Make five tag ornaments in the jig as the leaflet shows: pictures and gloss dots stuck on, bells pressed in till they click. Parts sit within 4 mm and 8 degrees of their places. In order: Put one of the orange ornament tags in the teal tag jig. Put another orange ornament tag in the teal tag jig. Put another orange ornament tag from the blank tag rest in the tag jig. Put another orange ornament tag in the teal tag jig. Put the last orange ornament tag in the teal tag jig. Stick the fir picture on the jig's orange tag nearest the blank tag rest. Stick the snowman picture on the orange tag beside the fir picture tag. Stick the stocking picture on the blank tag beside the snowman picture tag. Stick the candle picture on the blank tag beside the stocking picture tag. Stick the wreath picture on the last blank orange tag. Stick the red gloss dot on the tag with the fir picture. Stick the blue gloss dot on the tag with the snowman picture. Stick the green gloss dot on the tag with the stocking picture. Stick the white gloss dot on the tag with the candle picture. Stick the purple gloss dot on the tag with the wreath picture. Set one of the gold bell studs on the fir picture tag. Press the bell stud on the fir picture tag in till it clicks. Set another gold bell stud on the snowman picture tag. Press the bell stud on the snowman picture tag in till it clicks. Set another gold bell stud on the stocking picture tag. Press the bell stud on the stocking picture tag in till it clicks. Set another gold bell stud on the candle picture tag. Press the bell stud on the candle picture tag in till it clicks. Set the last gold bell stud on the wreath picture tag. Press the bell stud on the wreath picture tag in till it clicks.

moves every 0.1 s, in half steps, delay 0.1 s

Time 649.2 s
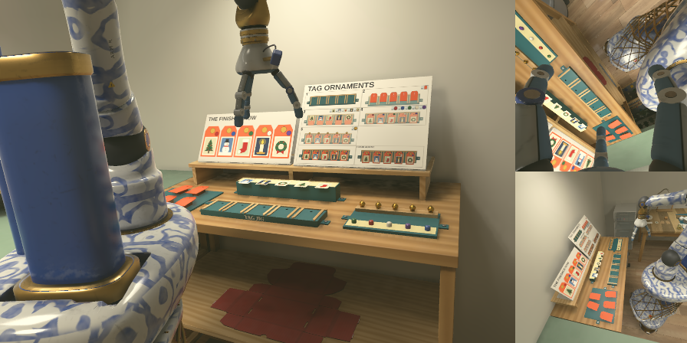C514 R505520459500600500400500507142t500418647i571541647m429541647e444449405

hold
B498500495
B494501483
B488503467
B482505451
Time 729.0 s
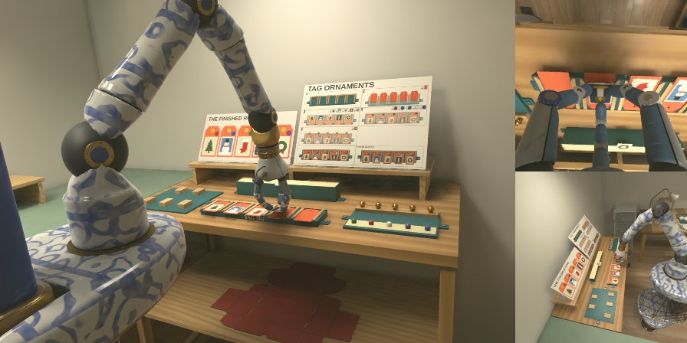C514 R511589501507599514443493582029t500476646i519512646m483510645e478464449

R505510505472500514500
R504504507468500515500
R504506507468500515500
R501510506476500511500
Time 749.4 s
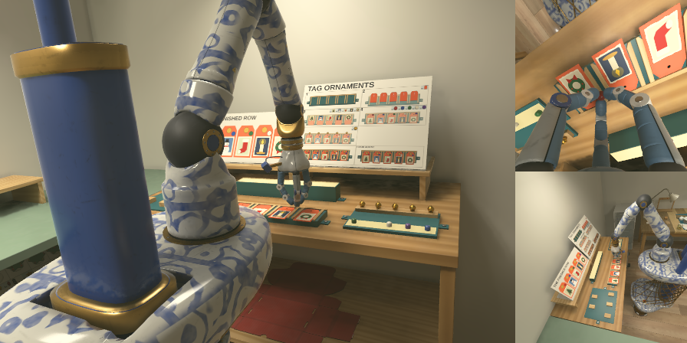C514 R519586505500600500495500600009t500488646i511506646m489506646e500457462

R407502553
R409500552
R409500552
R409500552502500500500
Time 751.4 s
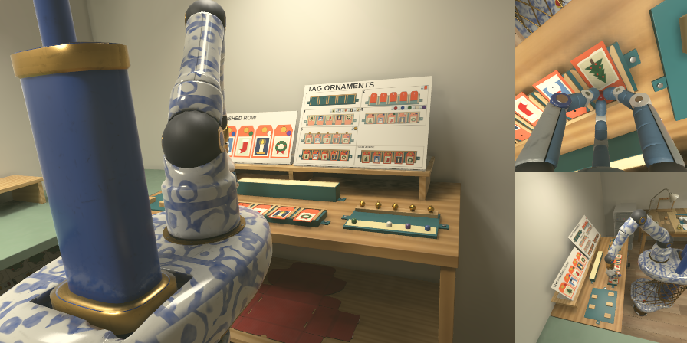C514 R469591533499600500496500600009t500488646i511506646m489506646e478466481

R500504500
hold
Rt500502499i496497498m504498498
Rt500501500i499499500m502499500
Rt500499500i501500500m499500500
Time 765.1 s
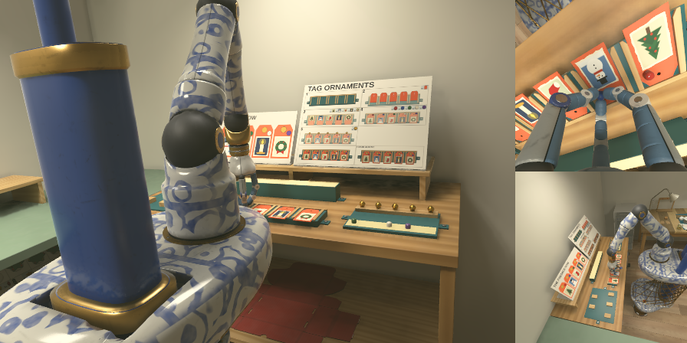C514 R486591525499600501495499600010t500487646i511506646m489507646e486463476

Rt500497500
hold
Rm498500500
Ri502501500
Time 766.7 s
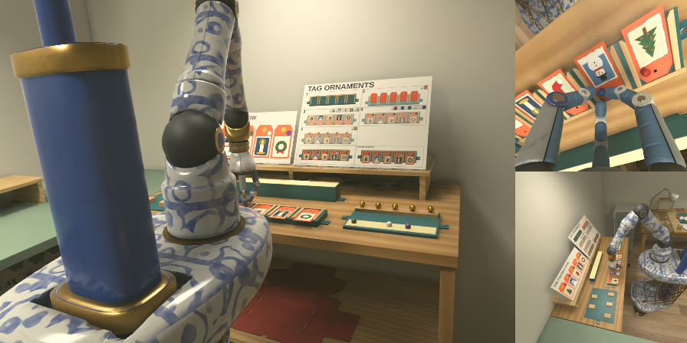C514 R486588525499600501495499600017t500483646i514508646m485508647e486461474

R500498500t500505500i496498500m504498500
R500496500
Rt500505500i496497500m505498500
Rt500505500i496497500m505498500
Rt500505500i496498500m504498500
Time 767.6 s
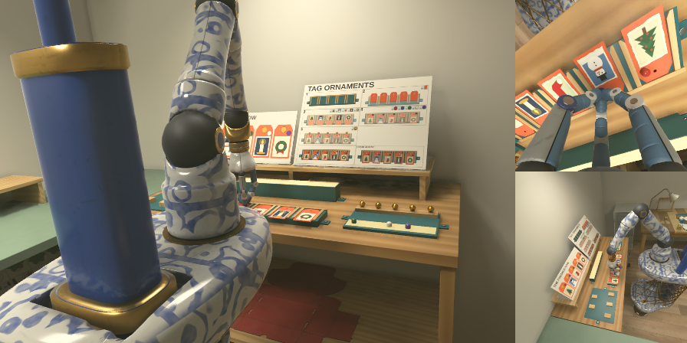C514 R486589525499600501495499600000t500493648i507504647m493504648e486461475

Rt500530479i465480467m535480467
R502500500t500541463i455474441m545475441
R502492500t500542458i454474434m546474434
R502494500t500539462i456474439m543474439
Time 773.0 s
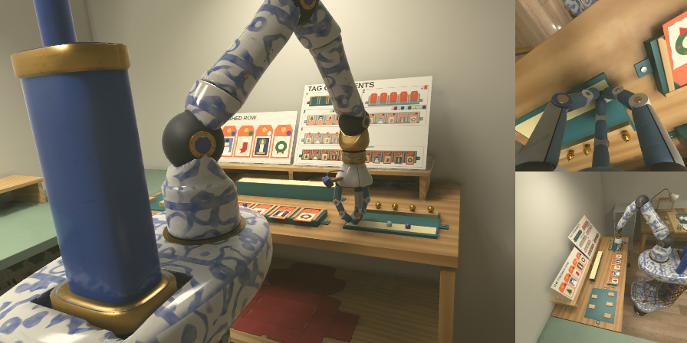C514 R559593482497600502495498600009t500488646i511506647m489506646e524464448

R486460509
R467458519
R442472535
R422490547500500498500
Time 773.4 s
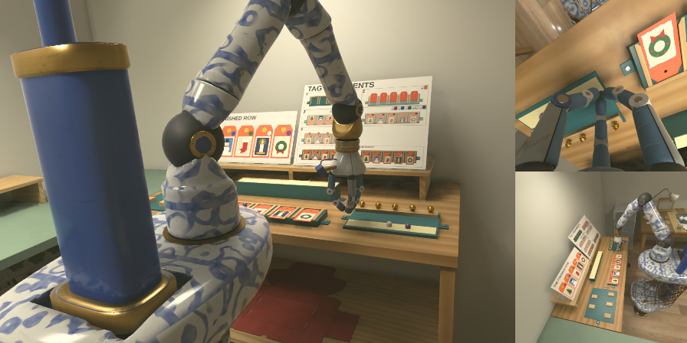C514 R552585486497600502495498600009t500488646i511506646m489506646e518459448

R413500553
R411502554
R413502553500500500500
R413502551500500498500
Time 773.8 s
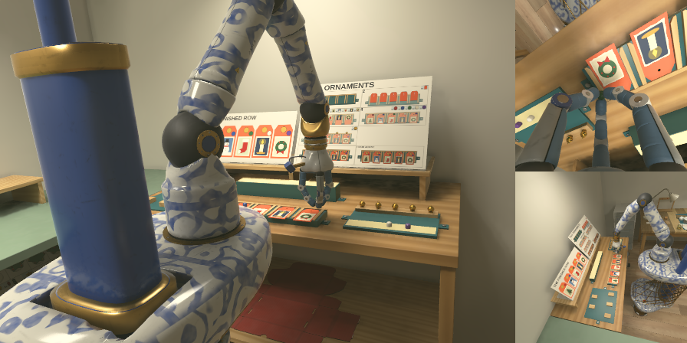C514 R533585498498600501495499600009t500488646i511506646m489506646e508457456

R411502552
R413502553498500500500
R415502553498500500500
R417502550500500498500
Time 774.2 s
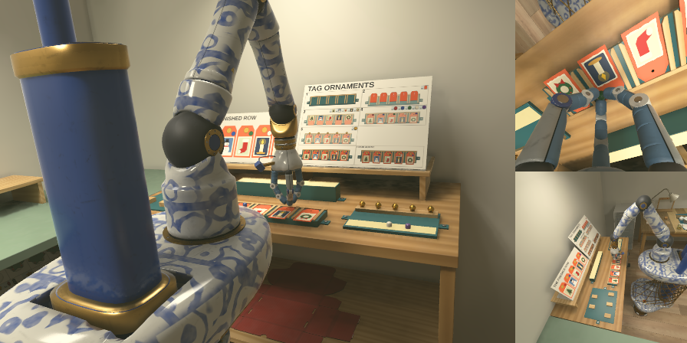C514 R514586509499600500496500600009t500488646i511506646m489506646e499457464

R427500542
R447500532
R473500516
R491500504
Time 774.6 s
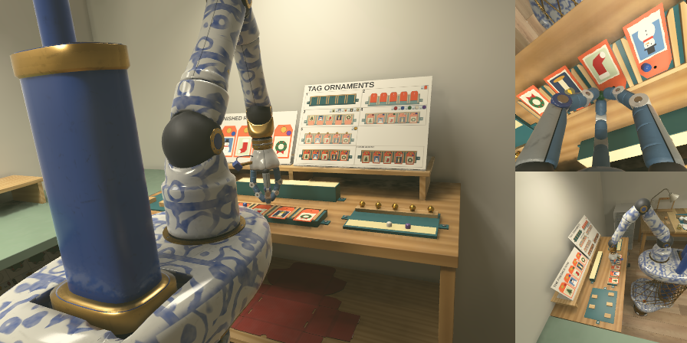C514 R503586516500600500496500600009t500488646i511506646m489506646e493458468

hold
hold
R502512500
R502526500500498502500
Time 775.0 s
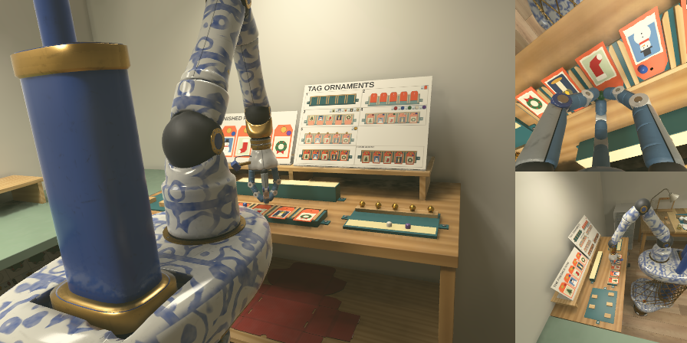C514 R502587516500600500496500600009t500488646i511506646m489506646e493459469

R500526500
R500520502
R500510500i493497497m508497496
hold
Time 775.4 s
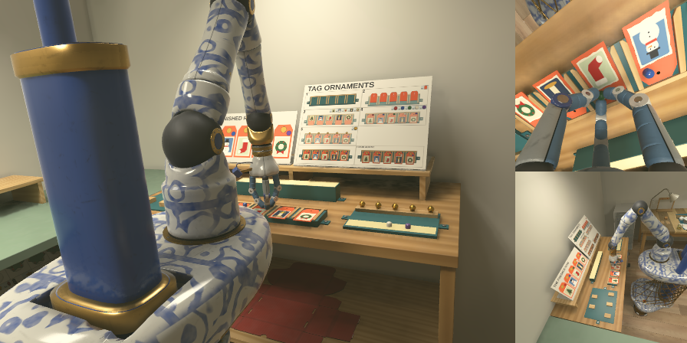C514 R502591516499600500495500600009t500488646i511506646m489506646e494461471

hold
Rt500502499i497498499m504498498
Rt500499500i500499500m500499500
Ri501501500m499500500
Rt500498500i502501500m498501500
Rt500497500i502502500m498502500
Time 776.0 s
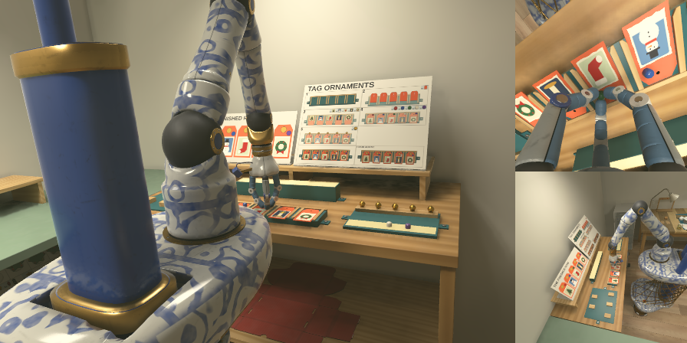C514 R502591516499600500495500600011t500487646i512506646m488506646e494461471

Ri503502500m497502500
Rt500496500
Rt500496501m497502501
Ri503502501
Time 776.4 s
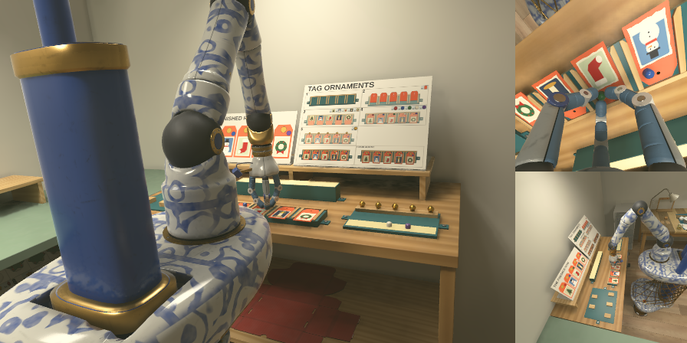C514 R502591516499600500495500600014t500486645i513507646m487507645e494461471

Rt500496502
R502500500m497502501
Rt500496502
Rt500496502i502501501m497502501
R502500498t500496502
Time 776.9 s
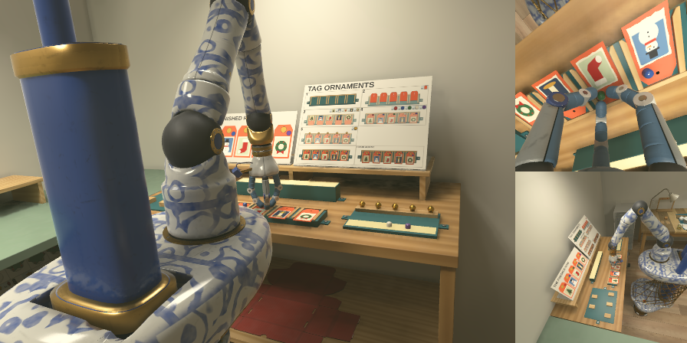C514 R502591516499600500495500600018t500485646i515509646m485509646e494461471

R502498498t500495502m498501501
R502492498
R502488498t500496502i499500500m499500501
R502488500i499499500m501499500
R500492500t500502500
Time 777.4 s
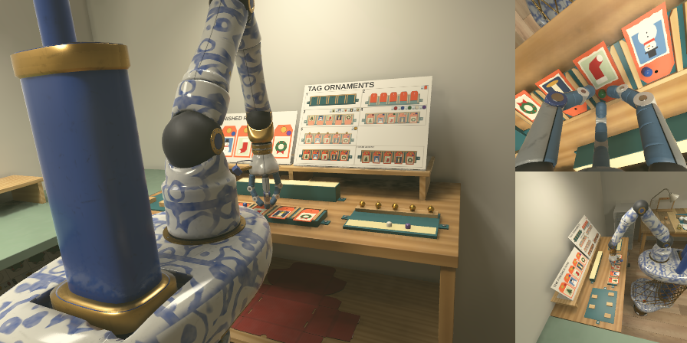C514 R503589516499600500495500600022t500481648i515509647m484509647e494460470

Rt500502499
R500498500t500502499
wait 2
R500498500t500505500i495498500m505497500
R500496500
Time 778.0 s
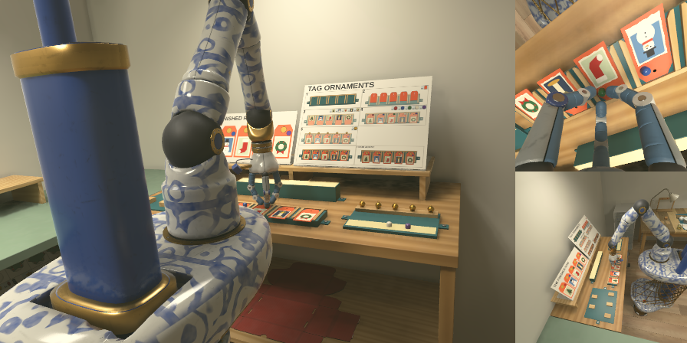C514 R503588516499600500495500600017t500484647i514508647m486508647e494459469

R500496500t500505500i495498500m505497500
Rt500505500i495497500m505497500
Rt500505500i495497500m505497500
R500502500t500505500i495497500m505497500
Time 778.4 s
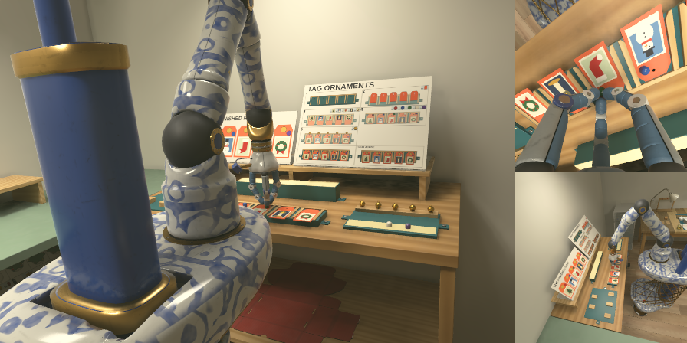C514 R503588516499600500495500600003t500491647i508505647m492505647e494459469

R500510500t500502499i498499499m502499499
R500514500t500513493i484490489m517490489
R500510500t500509495i489493493m512493493
Rt500507497i491495495m510495495
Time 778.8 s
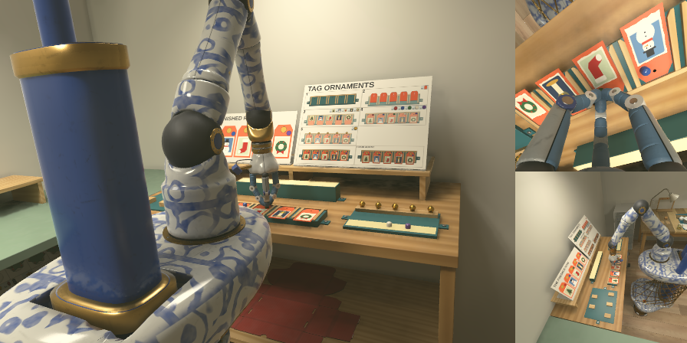C514 R502589517499600501495499600000t500493646i507503647m493503647e494460470

R502500498t500507497i490495495
R502492498t500508496i489494494m512494494
R500492498t500506497i491495495m509495495
hold
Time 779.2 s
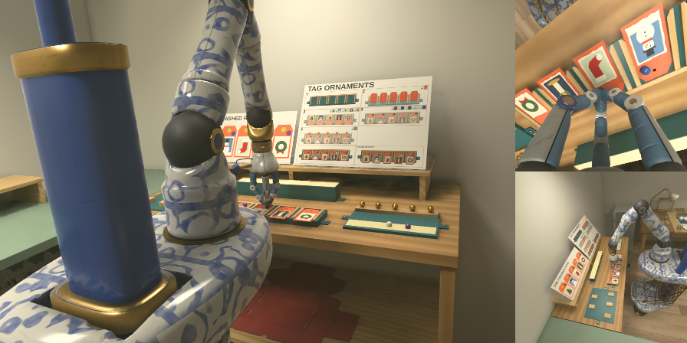C514 R503588516499600500495500600000t500493647i506504647m494503647e494459469

Rt500508496i490494494m510494494
Ri489494494m511494493
R502498500
R511486494t500504497i494496495m507496495
R525476484t500495499i503502498m497502498
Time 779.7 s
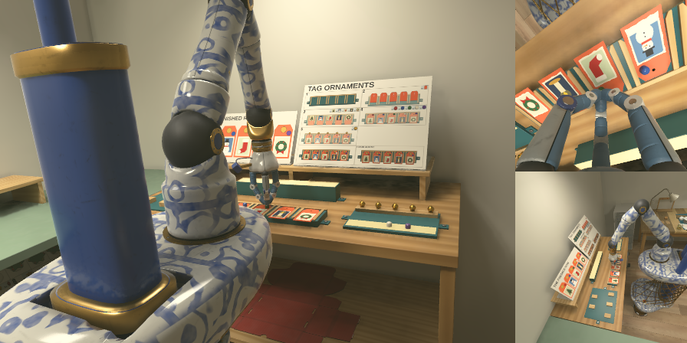C514 R503587516499600500495500600000t500493647i506503647m494503647e494458468

R553482468t500489500i509505500m491505500
R578494455i509506501m491506501
R591500448t500493501i507504501m493504501
R589500448
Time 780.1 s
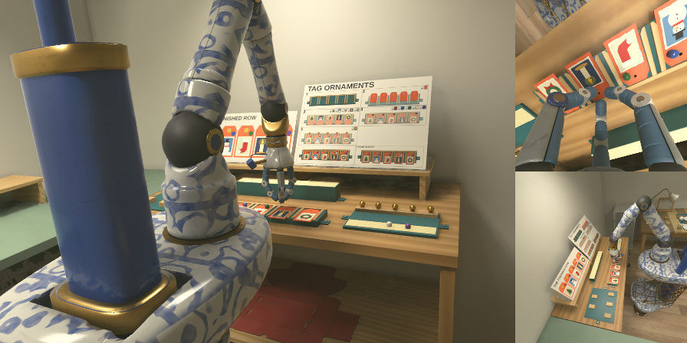C514 R518584507499600500495499600018t500482647i515509647m486508647e500457461

R589500448
R589500448500502498500
R591500446
R591498446
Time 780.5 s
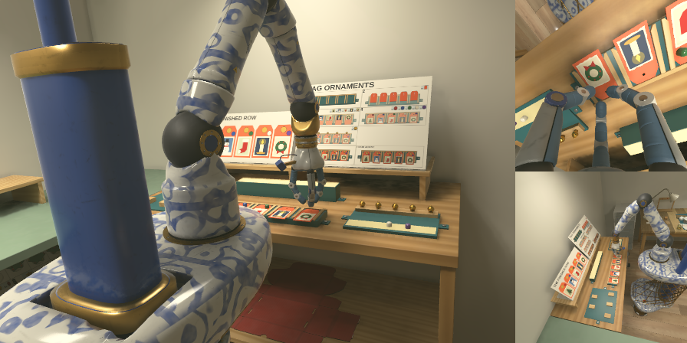C514 R537584496500600501495499600021t500481647i516509646m484509647e509457455

R591498448
R589500448
R589502448498500498500
R589504448
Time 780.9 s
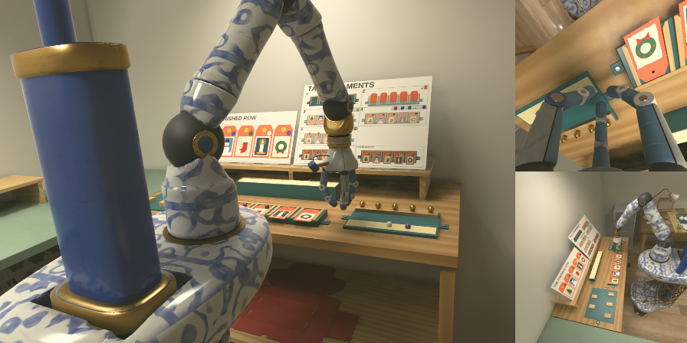C514 R557585485500600500495500600021t500481647i516509646m484509647e518460448

R589508448
R584512451
R571512458
R553508468
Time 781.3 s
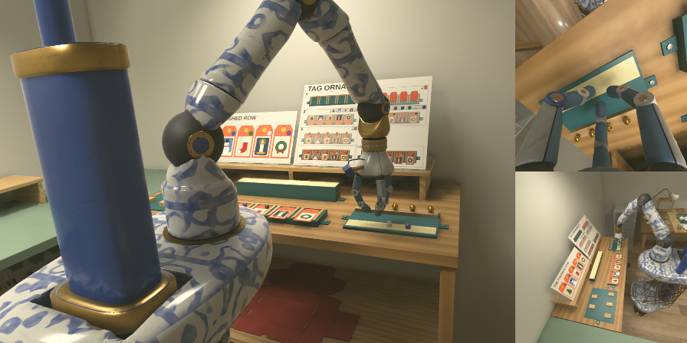C514 R575587474500600500495500600021t500481647i516509646m484509647e527465443

R527504484
R509502496
hold
hold
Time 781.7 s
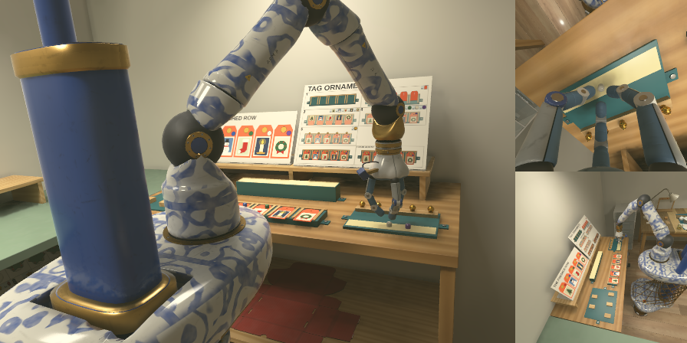C514 R578587472500600500495500600021t500481647i516509646m484509647e529466442

hold
hold
R500516500500500502500
R500532498
R500534498
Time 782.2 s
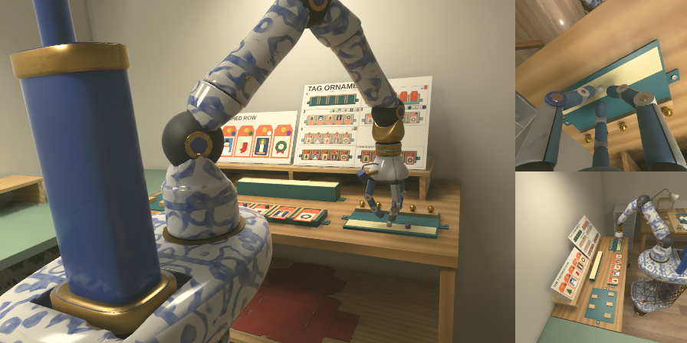C514 R578591472499600500496500600021t500481647i516509646m484509647e531468443

R498526500
R498514500
R500506500
Rm499501500
hold
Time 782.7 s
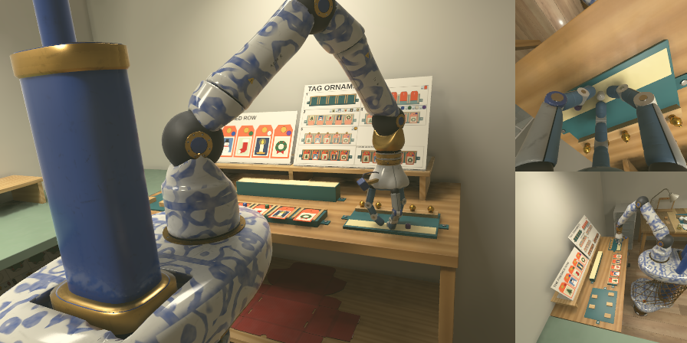C514 R578594472500600500496500600021t500482646i516509646m484509646e532470444

Rt500503500i498499500m502499500
Rt500505500i496498500m503498500
hold
Rt500505500i496498500m504498500
Rt500505500i496498500
Rt500505500i496498500m504498500
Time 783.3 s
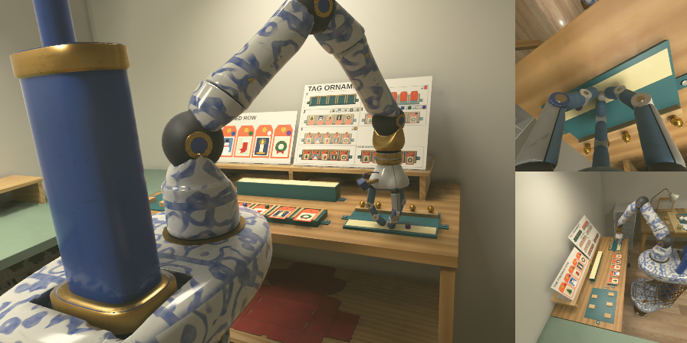C514 R578594472500600500496500600012t500487647i512507646m488507646e532470444

Rt500501499i499499499m501499499
Rt500504498i495497497m505497497
Rt500505497i493496496m507496496
Ri494497497
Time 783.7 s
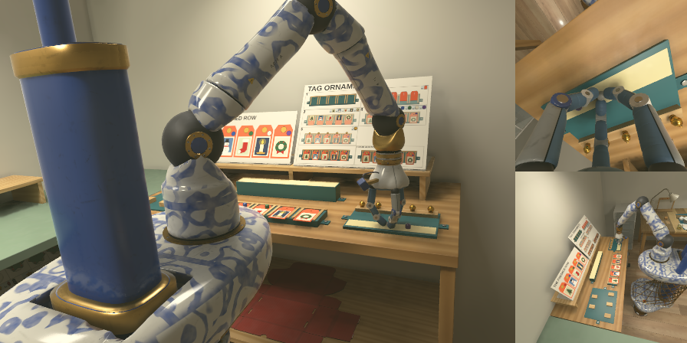C514 R578594472500600500496500600009t500488646i511506646m489506646e532470444

Rm506497497
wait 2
R500502500
R500498500
R498486500
R497472503
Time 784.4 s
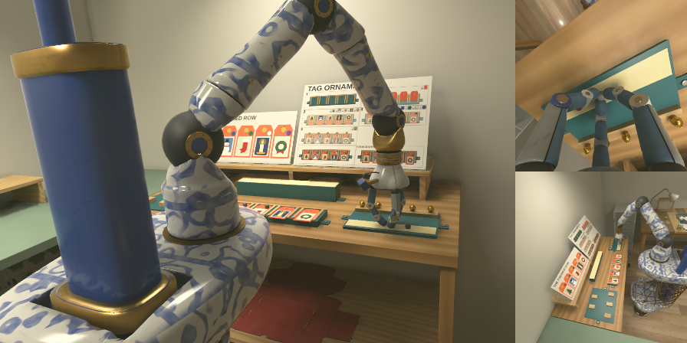C514 R578593472499600500495500600009t500488646i510506646m489506646e532469443

R482460510
R464456522
R439472538
R419492550
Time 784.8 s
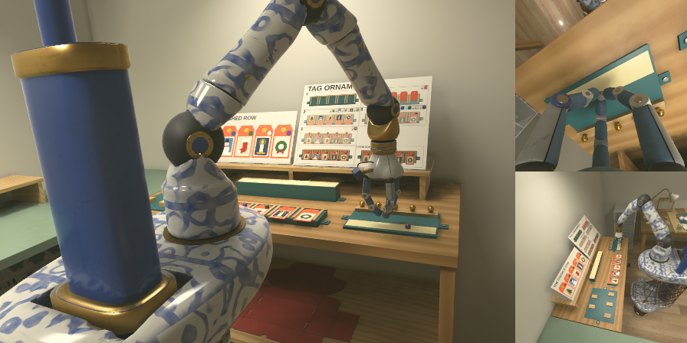C514 R573585475500600500496500600009t500488646i510506646m489506646e525463444

R409502554500500500500
R409502554
R409500554
R409502554
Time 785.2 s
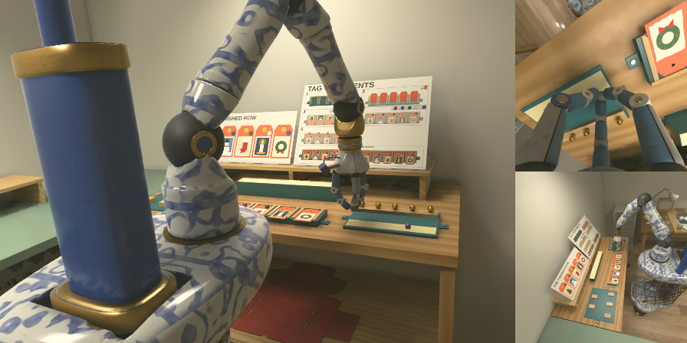C514 R553585487500600500496500600009t500488646i510506646m489506646e516459451

R408502556
R409502554
R410500556
R411500554
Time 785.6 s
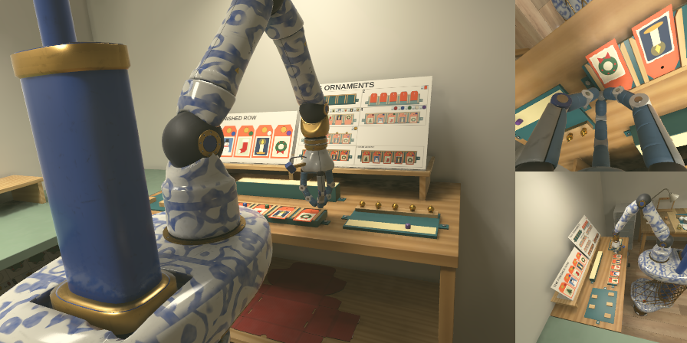C514 R534586499500600500496500600009t500488646i510506646m489506646e507458458

R426500544500500500500
R445500532
R471500516
R491500506
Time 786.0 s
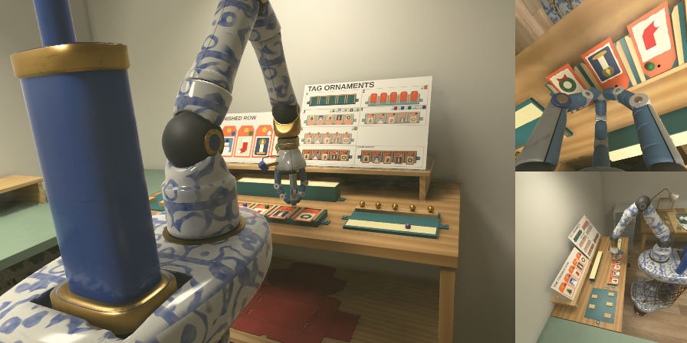C514 R520586507500600499496501600009t500488646i510506646m489506646e500458463

hold
hold
R502514500502500502500
R502528498
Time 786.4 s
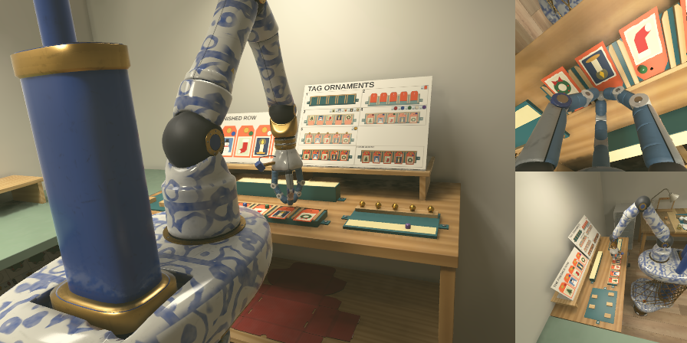C514 R519586508500600500496500600009t500488646i510506646m489506646e501458463

R502528500
R500520500
hold
R500504498
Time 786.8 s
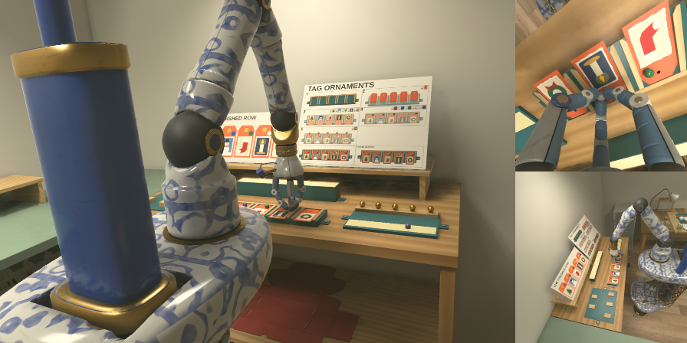C514 R519591508499600501496499600009t500489646i510506646m489507646e503460466

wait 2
Rt500502499i497498498m503498498
Rt500499500i500499500m500499500
R500502500i501500500m499500500
Rt500498500i502501500m498501500
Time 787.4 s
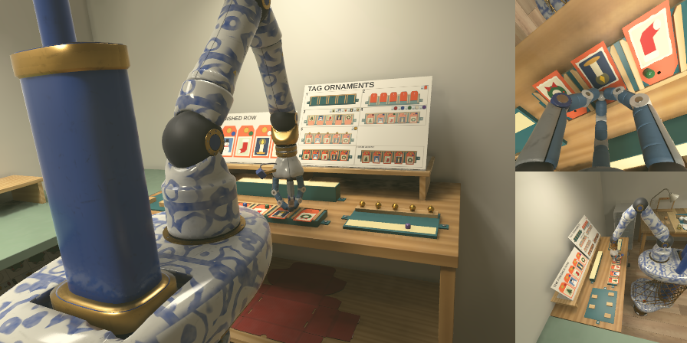C514 R519591508500600501496499600010t500488646i511507646m488507646e503460466

Rt500497500i502501500m498501500
Ri502501500m498501500
Ri502501500
hold
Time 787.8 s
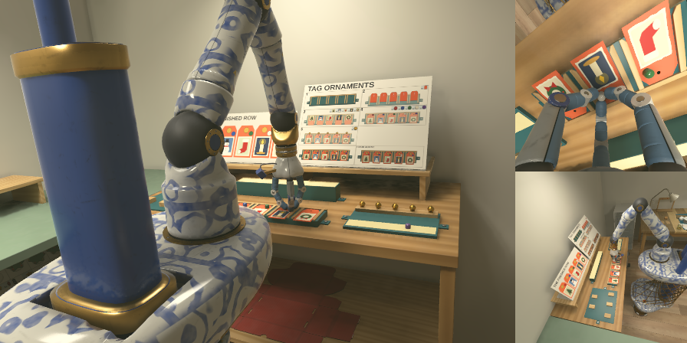C514 R519591508499600501496499600013t500487645i512507646m487508646e503460466

Rt500497502i502501501m498501501
Rm497501501
Ri501501501
Rt500496502m497501501
Ri501501501
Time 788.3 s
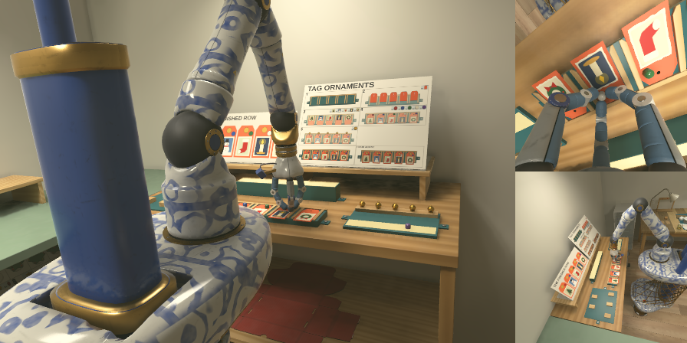C514 R519591508499600501496499600014t500487646i513508646m486508646e503460466

R502500498t500495502
R502498498
R502494498
R502490500
R500488500i499500499m501500500
R500490500t500500499i500500499
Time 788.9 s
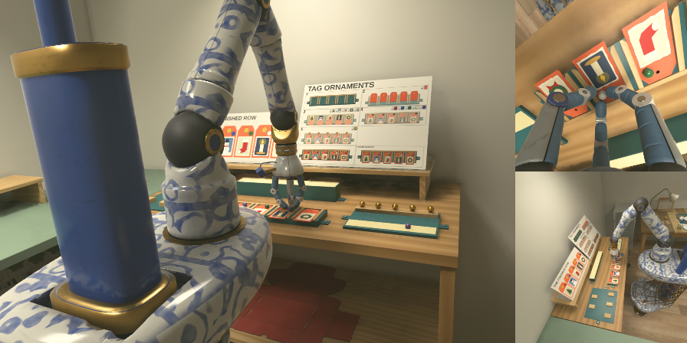C514 R519590507499600501496499600019t500482647i514509647m484509646e502459464

Rt500501499
R500498500i501500500
Ri501500501
hold
Rt500504500i497498500m503498500
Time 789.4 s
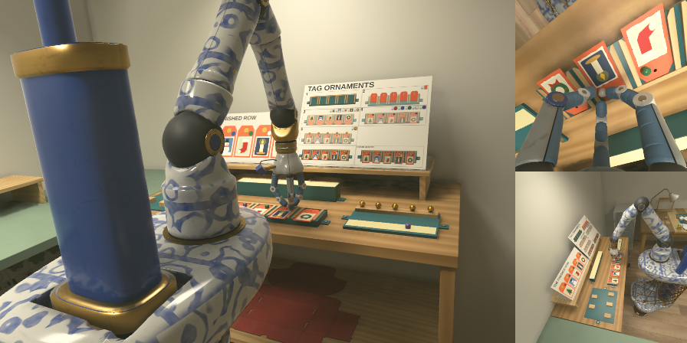C514 R519589508499600501496499600018t500483646i515509647m486509646e502459464

R500498500i496497500
R500496500t500504500i496497500m504497500
Rt500504500i496498500m504497500
Rt500504500i495498500m504498500
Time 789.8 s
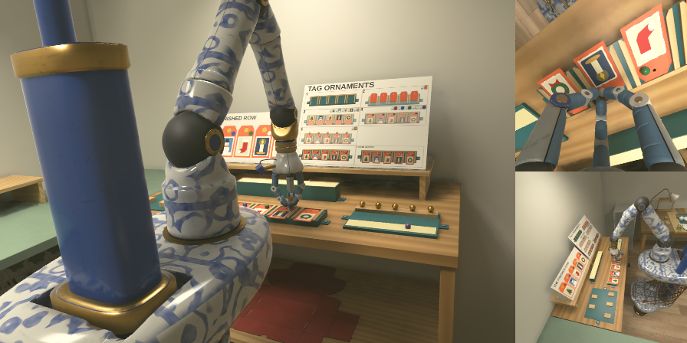C514 R519588508499600501496499600008t500488646i510506647m489506646e502459464

R500502500t500504500i495498500m504498500
R500506500t500504500i495497500m504498500
R500512500t500504500i496497500m504497500
R500512500t500501500i498498499m502499499
